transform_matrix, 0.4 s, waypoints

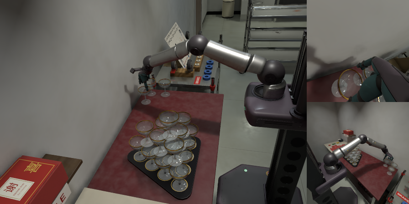R 770 -232 133, 0 0 -100, 63 -77 0, 94, tips 15 -8 124, 23 100 126, 6 102 125, -10 40 66, -21 40 59. Base. Camera 242 1113 960, 28 -78 -56, -96 -27 -9
matrix: 0.773 0.634 -0.001 0.770 0.634 -0.773 0.001 -0.232 0.000 -0.001 -1.000 0.133; gripper: 0.094; thumb: 0.015 -0.008 0.124; index: 0.023 0.100 0.126; middle: 0.006 0.102 0.125; ring: -0.010 0.040 0.066; little: -0.021 0.040 0.059
base: 0.000 0.000 0.000

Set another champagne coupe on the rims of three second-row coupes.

matrix: 0.773 0.634 -0.001 0.770 0.634 -0.773 0.001 -0.232 0.000 -0.001 -1.000 0.116; index: 0.023 0.103 0.125
